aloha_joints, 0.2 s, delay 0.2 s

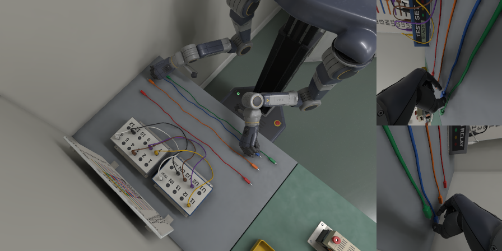R joints 10 -5 11 112 -22 -55 -34, 418 -432 14, 2 -73 -68, 100 3 0, 9, tips 15 30 124, 15 64 125, 6 44 75, -10 40 66, -21 39 59. L joints -37 2 1 106 -56 -91 9, 416 190 15, 1 73 -68, -100 1 0, 9, tips 15 -30 125, 15 -64 125, 6 -44 74, -10 -41 66, -21 -39 60. Torso joints 615. Base. Camera 765 182 1082, -22 -26 -94, -68 73 -5
[-0.650, 0.043, 0.020, 1.845, -0.976, -1.596, 0.151, 0.09, 0.015, -0.030, 0.125, 0.015, -0.064, 0.125, 0.006, -0.044, 0.074, -0.010, -0.041, 0.066, -0.021, -0.039, 0.060, 0.166, -0.087, 0.188, 1.961, -0.386, -0.958, -0.591, 0.10, 0.015, 0.030, 0.124, 0.015, 0.064, 0.125, 0.006, 0.044, 0.075, -0.010, 0.040, 0.066, -0.021, 0.039, 0.059, 0.615, 0.000, 0.000, 0.000]

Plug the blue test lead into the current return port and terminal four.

[-0.646, 0.049, 0.023, 1.829, -0.973, -1.585, 0.157, 0.10, 0.015, -0.030, 0.125, 0.015, -0.064, 0.125, 0.007, -0.044, 0.074, -0.010, -0.041, 0.065, -0.022, -0.039, 0.059, 0.166, -0.091, 0.188, 1.955, -0.389, -0.949, -0.586, 0.10, 0.015, 0.030, 0.125, 0.015, 0.064, 0.126, 0.006, 0.044, 0.075, -0.010, 0.040, 0.066, -0.021, 0.039, 0.059, 0.615, 0.000, 0.000, 0.000]
